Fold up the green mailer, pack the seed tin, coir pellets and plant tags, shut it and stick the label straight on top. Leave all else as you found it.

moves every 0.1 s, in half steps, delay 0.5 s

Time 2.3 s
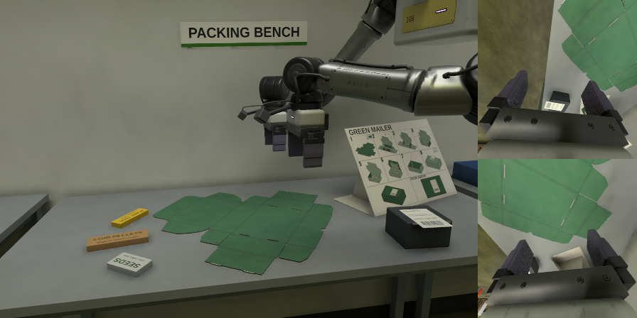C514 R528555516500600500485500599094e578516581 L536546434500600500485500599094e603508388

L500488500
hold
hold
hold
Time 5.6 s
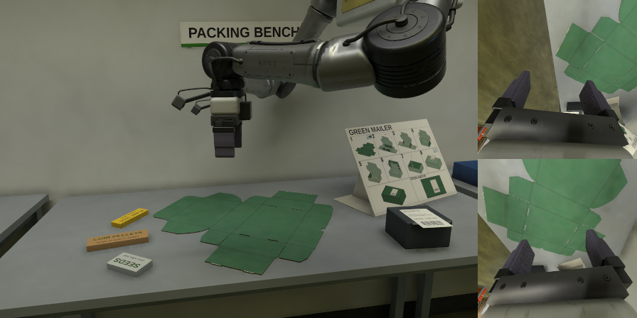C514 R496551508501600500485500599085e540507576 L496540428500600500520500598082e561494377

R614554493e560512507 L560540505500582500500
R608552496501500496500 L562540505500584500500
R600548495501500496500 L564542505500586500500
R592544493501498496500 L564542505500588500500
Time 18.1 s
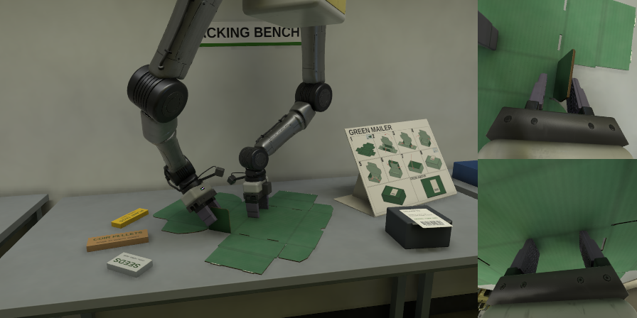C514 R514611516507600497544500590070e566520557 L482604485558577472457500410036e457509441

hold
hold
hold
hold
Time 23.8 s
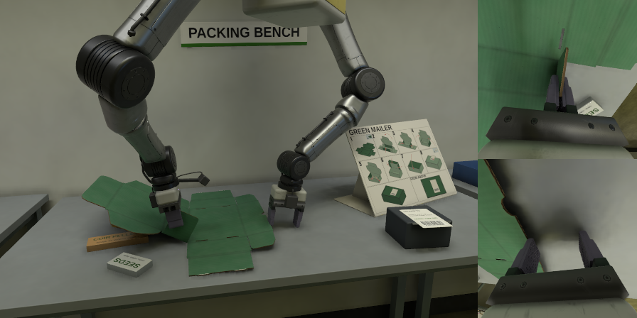C514 R531609489481598498597519512068e595512517 L456598466516599502512500401002e448498405

R451480492500500500500
R452480493501500488500
R456478493502500474500
R454478494504500464500
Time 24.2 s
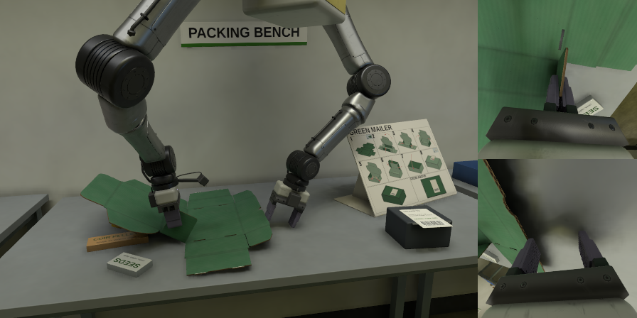C514 R527607489461592496591540511067e600510518 L455598466515599501513499401003e448497405

R454480494505500457500e433524483
R460482496505500457500
R460488496504500464500
R459498494502500474500
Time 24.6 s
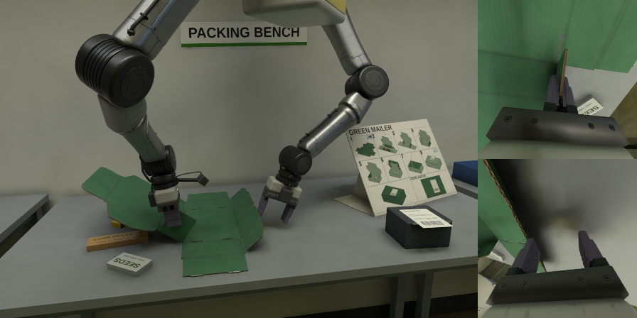C514 R522603488464593496593536511068e598510518 L455598466514599501513499401003e448497405

R461512495501500484500
R464524496501500493500
R476532497
R481524498
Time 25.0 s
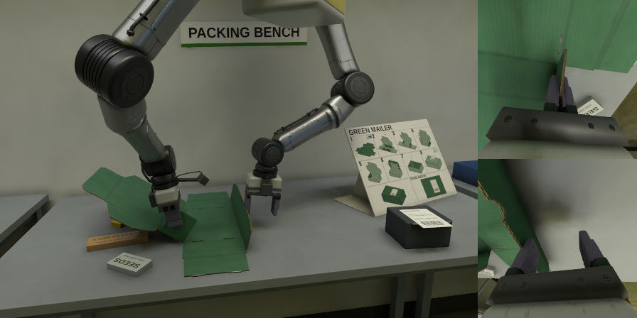C514 R513599487491600499599509512069e587515515 L456598466516599502512500401002e448498405

R491518500
R496514502
R501510502
R501508502
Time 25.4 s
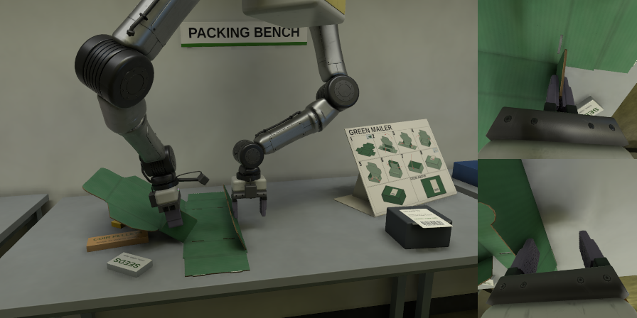C514 R505601486499600500599501512069e574517511 L456598466516599502512500401002e448498405

R504506503
R510500502
R527484504
R546472510
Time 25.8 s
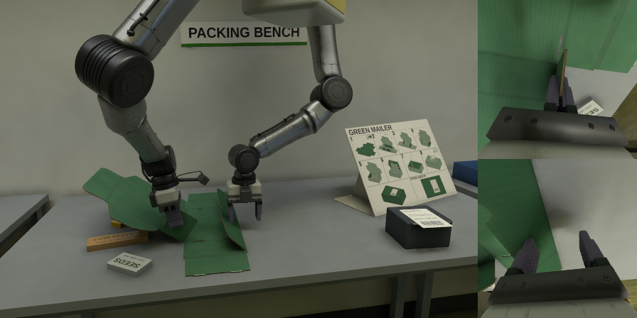C514 R502603485499600500599501512069e570517511 L456598466517599502512500401002e448498405

R565478525e566492522
R569490543
R563502573
R549506594
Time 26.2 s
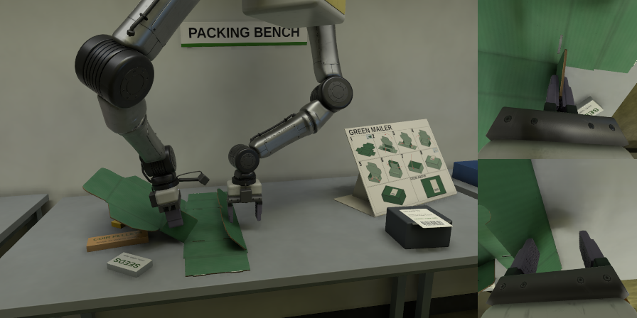C514 R503603485499600500599501512070e570517511 L456598466517599502512500401002e448498405

R528510619e534502575
R512514631e517506586
R499514638e505506588
R495512626e498504580
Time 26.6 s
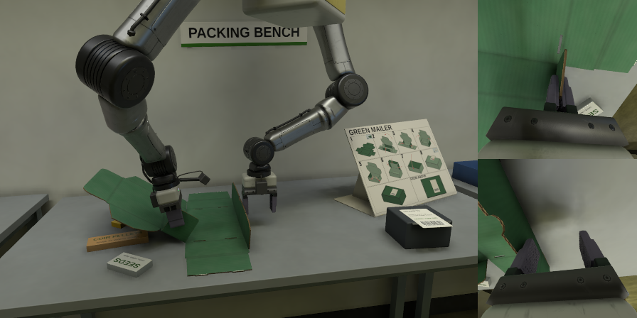C514 R515599492500600500599500512070e582516515 L457598467518598502512500401002e448498405

R495508581
hold
hold
R503500496
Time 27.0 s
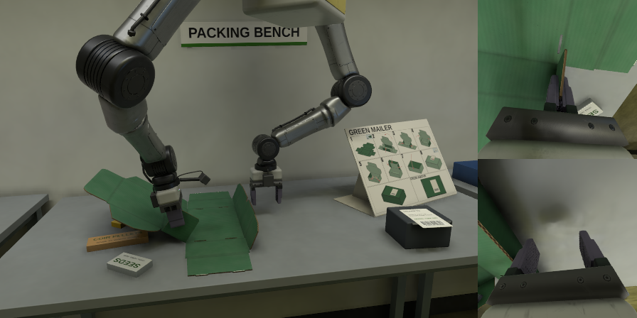C514 R520601516500600500599500512070e590516529 L457598467518598502512500401002e448498405

hold
hold
hold
R502500499
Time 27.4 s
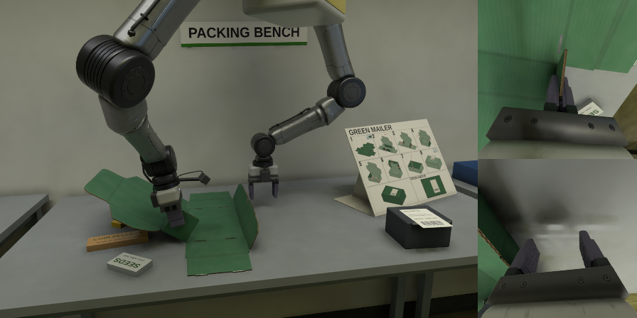C514 R519603530500600500599500512070e590516540 L457598467518598502512500401002e448498405

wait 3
R496504545
R492508590
R488508612
R482506591
R456504554
R425502521
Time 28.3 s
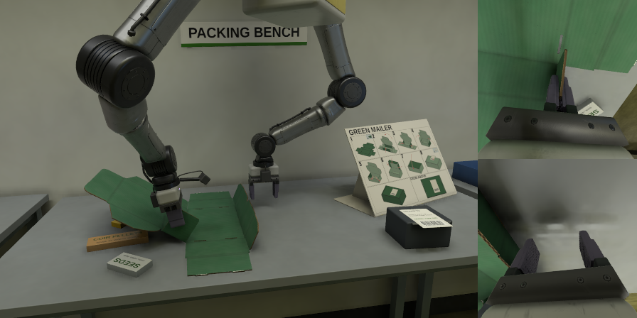C514 R519603530500600500599500512070e590516542 L457598467518598502512500401002e448498405

R413500489e427520495
R425500473e435516487
R448500460e452512477
R465500446
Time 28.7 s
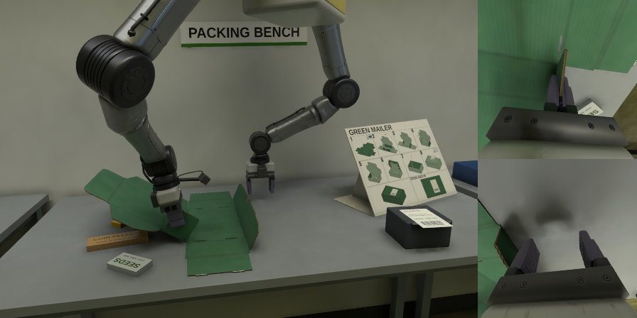C514 R517604549500600500599500512070e587516550 L457598467518598502512500401002e448498405

R484500443
R496500444
R504502442
R510502441
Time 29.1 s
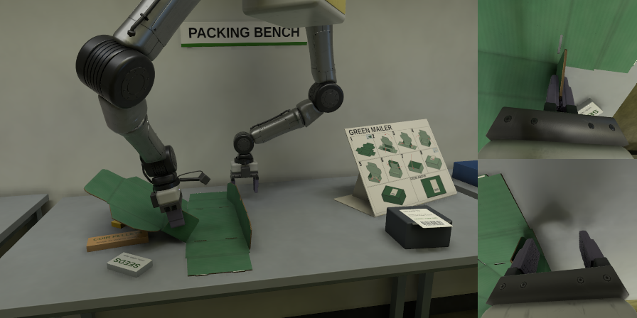C514 R502605549500600500599500512070e574520550 L457598467518598502512500401002e448498405

R515500443
R523500448
R530500458
R535500468
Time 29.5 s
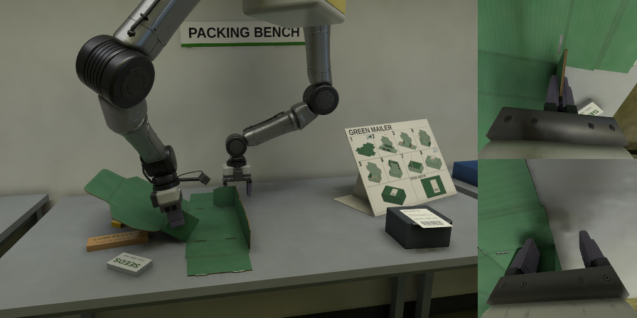C514 R497604539500600500599500512070e570521544 L457598467518598502512500401002e448498405

R542500481e532494497
R542502490e533492503
R532502497e524494503
R514500502e510498502
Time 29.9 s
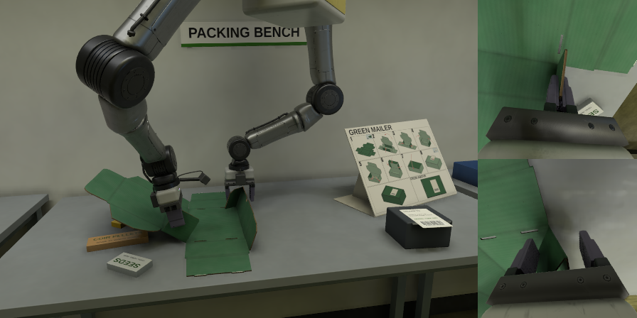C514 R500604526500600500599500512070e573521536 L457598467518598502511500401002e448498405

R476500510e480506506
R445500524e451512510
R434500543e445510520
R447500554e454506528
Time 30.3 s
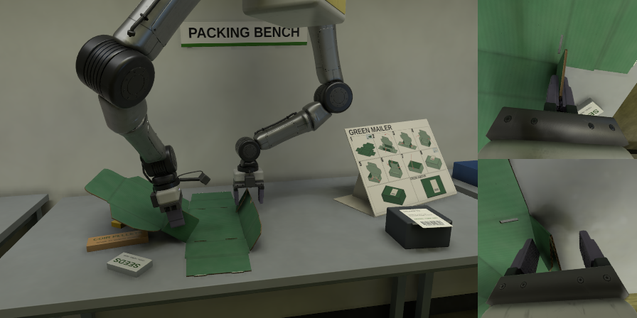C514 R507604522500600500599500512070e578520535 L457598467518598502511500401002e448498405

R451500545
R443500525
R456500507
R480500508
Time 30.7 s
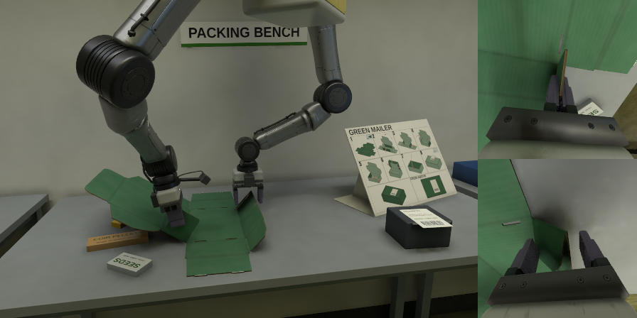C514 R504605524500600500599500512070e575520536 L457598467518598502512500401002e448498405

R508500529
R518500556
R511500569500490500500
R489500566500478500500
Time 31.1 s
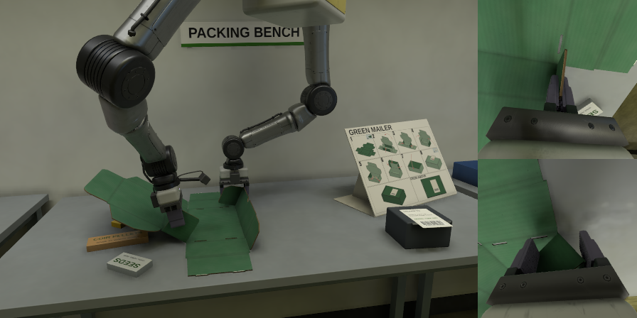C514 R493604533500600500599500512070e565522540 L457598466518598502512500401002e448498405

R477500559500462500500
R474498554500448500500
R468498551500436500500e461488568
R455496548500430500500
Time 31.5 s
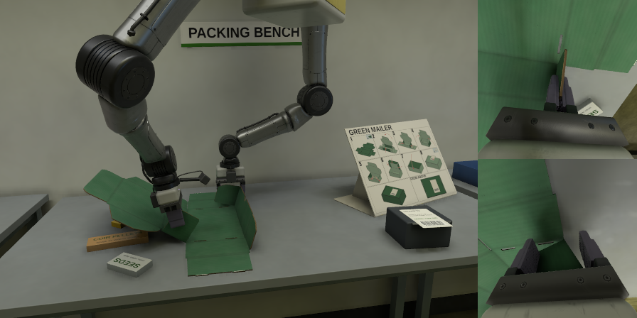C514 R492605538500600500599500512070e565522543 L457598466518598502512500401002e448498405

R442496544500424500500
R434496534500420500500
R428496526500418500500
R427496515500418500500
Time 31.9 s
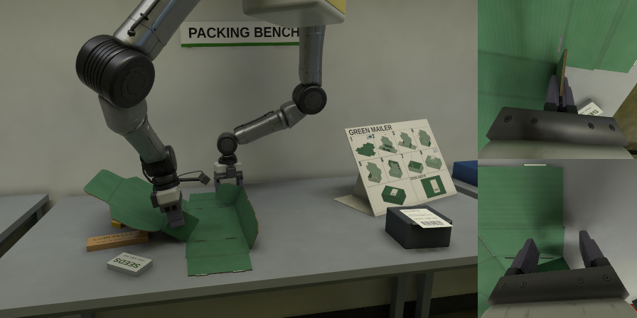C514 R488604551500600500593500536070e561521554 L457598466518598502512500401002e448498405

R428496504500422500500
R430498496500426500500
R430498491500440500500
R431498488500456500500
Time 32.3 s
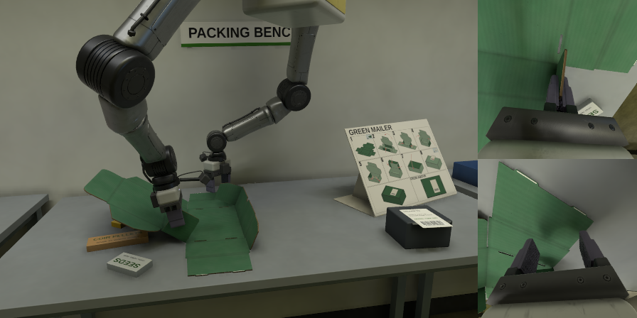C514 R477604560500600500561500579070e548517566 L457598467518598502512500401002e448498405

R428500483500476500500
R430500482500490500500
R453500488
hold
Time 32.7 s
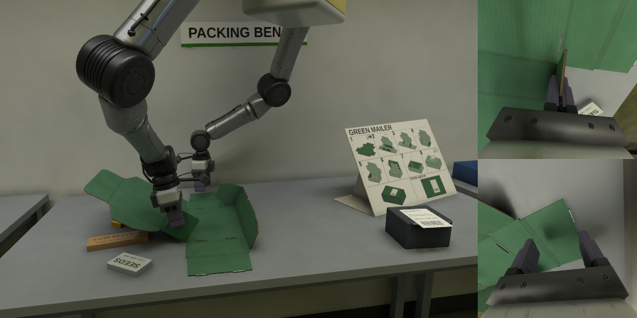C514 R462603562500600501509500600070e531513568 L457598467518598502512500401002e448498405

hold
R503500501
R502500499 L504504498
R510500497 L512504496
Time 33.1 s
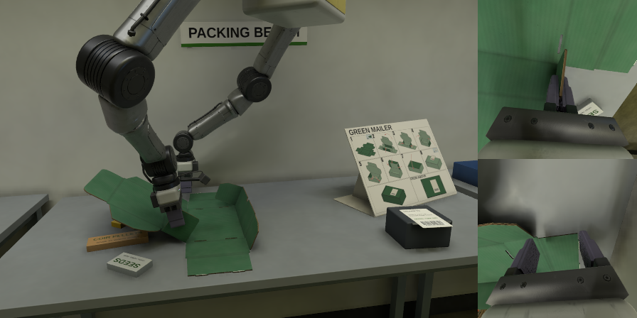C514 R447603558500600500488500599070e512507560 L457598467518598502512500401002e448498405

R521502493 L521504493
R526510489 L529504492
R518518486 L531504491
R503524487497500499500 L520504492
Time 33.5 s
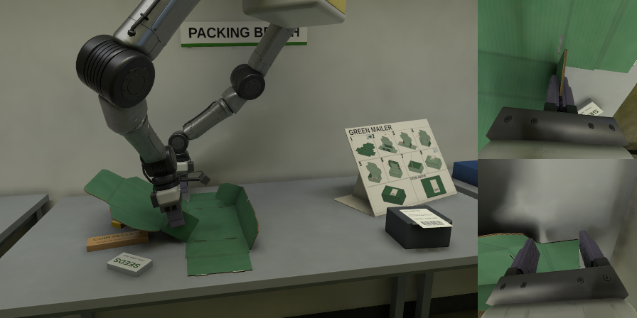C514 R445603558500600500488500599070e509506558 L457598467518598502512500401002e448498405

R494522489
R496510488500500500500
R503502485500500500500
R509498486493502499500
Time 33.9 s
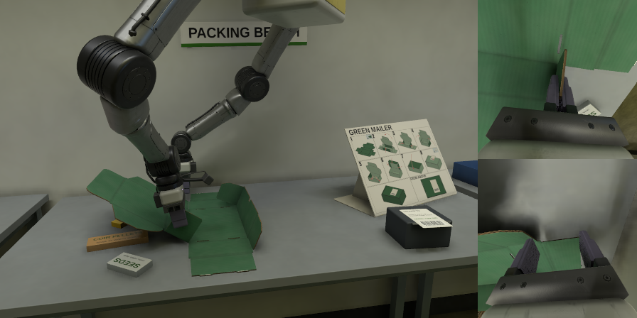C514 R448604557500600501488499599070e513508559 L460598466517598503513500401003e449498404

R509496486483500498500
R508492489473500496500
R508490489469500496500
R508490485466500495500
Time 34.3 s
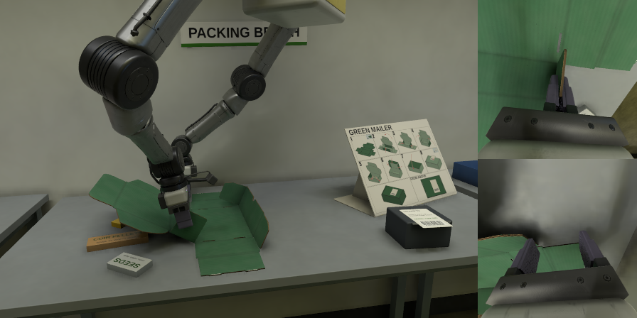C514 R448607555500600499488501599069e510507556 L463598465519598503514501401003e450498403

R511488486466500495500
R510486479467500497500
R512486476471500497500
R512486471481500498500
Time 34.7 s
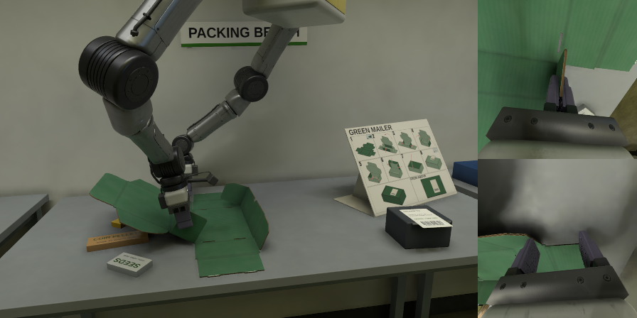C514 R449606554502599488488512599069e512508558 L463598465518598502513500401003e450498403

R514484470491500500500
R518484470504500500500
R518482475514500502500e555522519
R518478473527500504500e555520519
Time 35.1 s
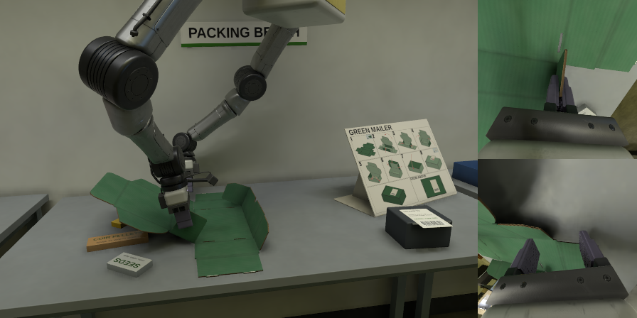C514 R451603550504594465489535593070e511507559 L463598465518598502512500401002e450498403

R518476475538500503500e554518513
R519476468543500505500e542516499
R517480468541500506500
R513488464531500504500
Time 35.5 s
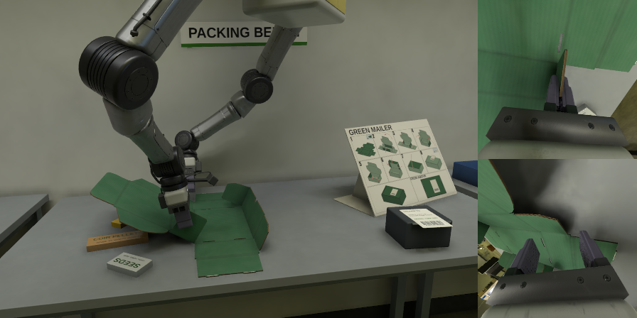C514 R454600544505591459489542590070e518510560 L463598465518598502512500401002e450498403

R507498461523500501500
R499508458
R494518463504500500500
R490524467
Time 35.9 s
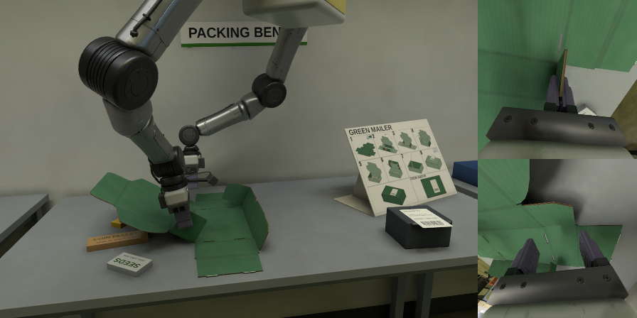C514 R458595538503598482488518598070e529514563 L463598465518598502512500401002e450498403

R487524471
R485524476
R486524482
R489520488
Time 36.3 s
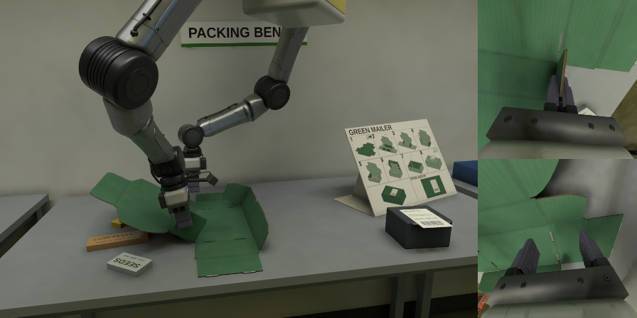C514 R459594531500600500488501599070e530516557 L463598465518598502512500401002e450498403

R493514495
R505494504
R516472519
R523460535
